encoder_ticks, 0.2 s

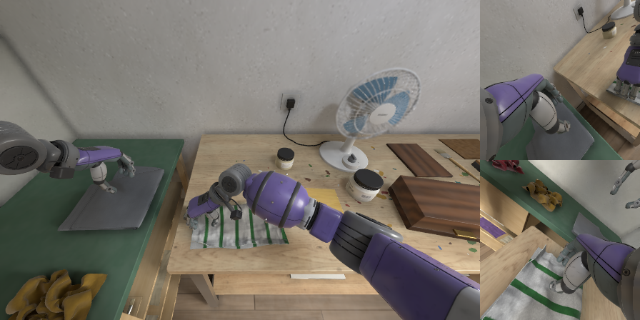R joints 55 12 -67 83 66 -62 -38, 381 115 178, 0 0 -100, -6 100 0, 44, tips 15 18 124, 21 76 125, 4 76 126, -12 77 122. L joints 25 77 -17 118 68 -58 17, 419 324 345, 0 0 -100, -96 29 0, 43, tips 15 -18 124, 21 -76 126, 4 -77 126, -13 -76 122. Torso joints 527. Base. Head 0 43. Camera 101 0 720, 73 0 -68, 0 -100 0
2671,2181,1287,2988,2803,1338,1618,44,15,18,124,21,76,125,4,76,126,-12,77,122,2336,2927,1850,3393,2823,1388,2242,43,15,-18,124,21,-76,126,4,-77,126,-13,-76,122,527,0,0,2048,2049,2539

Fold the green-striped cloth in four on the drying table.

2668,2179,1286,2982,2802,1343,1612,44,15,17,124,21,76,125,4,76,126,-12,77,122,2336,2927,1850,3393,2823,1388,2242,44,15,-18,124,21,-75,125,4,-76,125,-13,-76,122,527,0,0,2048,2049,2539
